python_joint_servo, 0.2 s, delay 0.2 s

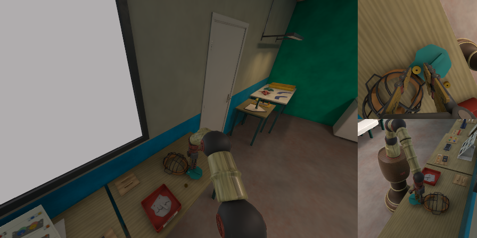R joints 9 31 29 74 0 46 -100, 686 -101 915, 0 0 -100, -100 -2 0, 37. Torso joints 255. Base. Camera 68 169 1770, 83 -21 -52, -24 -97 0
arm.servo_j([0.154, 0.547, 0.502, 1.286, -0.002, 0.803, -1.746])
arm.gripper.move(0.037)
torso.move(0.255)
base.move(0.000, 0.000, 0.000)

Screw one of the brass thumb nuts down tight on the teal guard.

arm.servo_j([0.153, 0.554, 0.505, 1.284, -0.003, 0.797, -2.652])
arm.gripper.move(0.017)
